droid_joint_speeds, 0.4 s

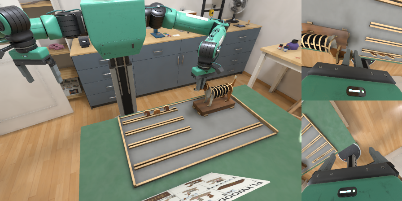R joints 99 74 -83 127 -78 101 -103, 427 -348 391, -1 0 -100, -39 -92 0, 110. L joints 56 68 -63 119 77 -91 48, 478 354 210, 0 0 -100, 1 -100 0, 12. Torso joints 761. Base. Camera 1040 -106 687, -74 23 -64, 32 95 -3

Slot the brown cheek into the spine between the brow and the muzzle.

[0.00, 0.00, 0.00, 0.00, -0.01, 0.00, 0.00, 0.00, 0.14, -0.07, -0.02, 0.12, 0.08, -0.13, -0.33, 0.84, 0.002, 0.000, 0.000, 0.000]
